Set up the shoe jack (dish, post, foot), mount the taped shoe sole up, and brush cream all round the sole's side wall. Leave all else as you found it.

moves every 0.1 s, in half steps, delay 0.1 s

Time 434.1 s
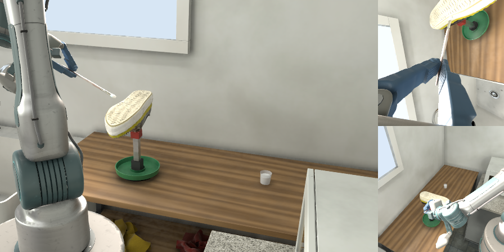C521 R405579564547559565450579464004e418501447

hold
hold
hold
hold
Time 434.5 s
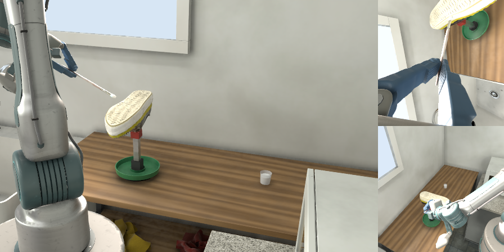C521 R405579564547559565450579464004e418501447

hold
hold
hold
hold
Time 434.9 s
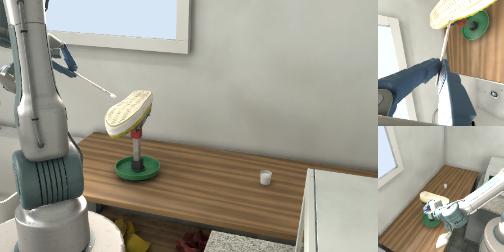C521 R405579564547559565450579464004e418501447

hold
hold
hold
hold
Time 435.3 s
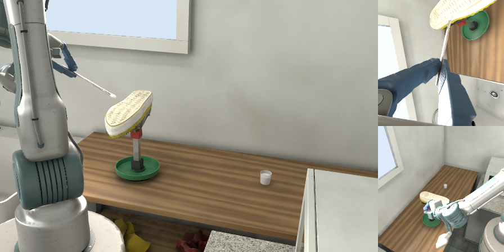C521 R405579564547559565450579464004e418501447

hold
hold
hold
hold
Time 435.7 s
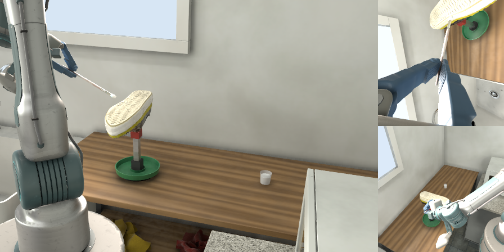C521 R405579564547559565450579464004e418501447

hold
hold
hold
hold
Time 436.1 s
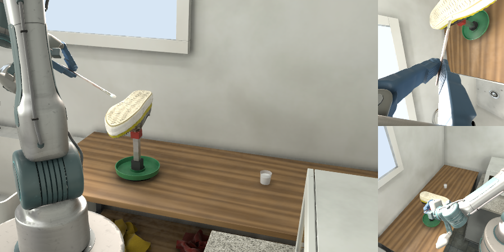C521 R405579564547559565450579464004e418501447

hold
hold
hold
hold
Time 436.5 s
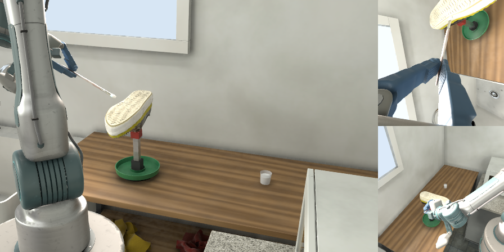C521 R405579564547559565450579464004e418501447

hold
hold
hold
hold
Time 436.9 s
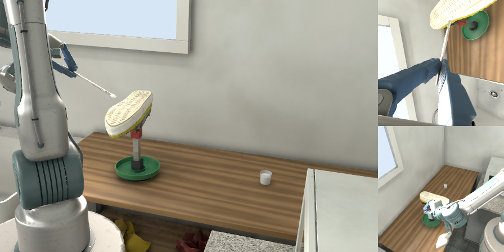C521 R405579564547559565450579464004e418501447

hold
hold
hold
hold
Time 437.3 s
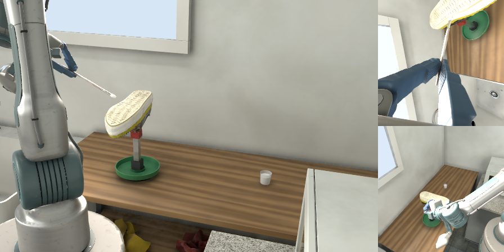C521 R405579564547559565450579464004e418501447

hold
hold
hold
hold
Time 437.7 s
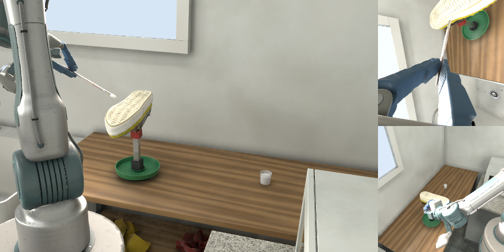C521 R405579564547559565450579464004e418501447

hold
hold
hold
R499504497
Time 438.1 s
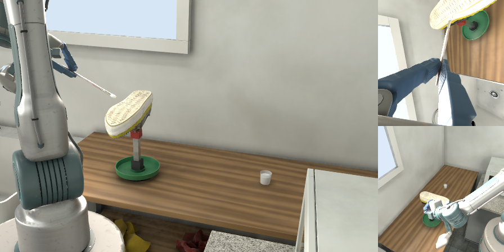C521 R405579564547559565450579464004e418501447

R499514497502502501500
R497526501
R497536501502502501500
R501532498
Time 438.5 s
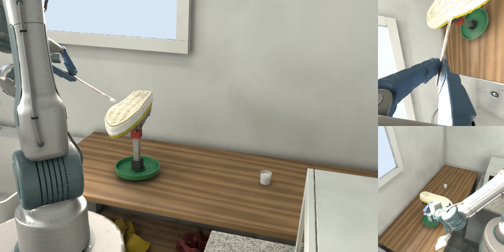C521 R405584565547559565449579466004e417502449

R507524497
R517508499
R527494503
R526490519
